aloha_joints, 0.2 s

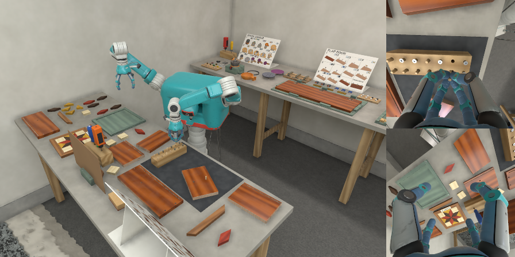R joints 151 77 -108 96 136 -106 54, 368 -288 345, -1 0 -100, 99 -13 0, 96, tips 0 -55 123, 55 0 123, 0 55 123, -55 0 123. L joints 126 41 -107 98 -56 67 -86, 441 72 99, 1 0 -100, -91 -42 -1, 1, tips 0 8 122, 10 0 123, 0 -7 123, -5 0 122. Torso joints 318. Base. Camera 1568 715 967, -77 -37 -52, -42 91 -2
[2.201, 0.712, -1.863, 1.717, -0.985, 1.166, -1.509, 0.01, 0.000, 0.008, 0.122, 0.010, 0.000, 0.123, 0.000, -0.007, 0.123, -0.005, 0.000, 0.122, 2.637, 1.338, -1.888, 1.675, 2.366, -1.850, 0.935, 0.76, 0.000, -0.055, 0.123, 0.055, 0.000, 0.123, 0.000, 0.055, 0.123, -0.055, 0.000, 0.123, 0.318, 0.000, 0.000, 0.000]

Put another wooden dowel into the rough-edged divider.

[2.174, 0.760, -1.925, 1.611, -0.957, 1.196, -1.526, 0.00, 0.001, -0.010, 0.111, -0.018, 0.001, 0.101, 0.003, 0.018, 0.104, 0.016, 0.001, 0.106, 2.639, 1.338, -1.887, 1.671, 2.366, -1.854, 0.934, 0.77, 0.000, -0.055, 0.123, 0.054, 0.000, 0.123, 0.000, 0.055, 0.123, -0.055, 0.000, 0.123, 0.317, 0.000, 0.000, 0.000]
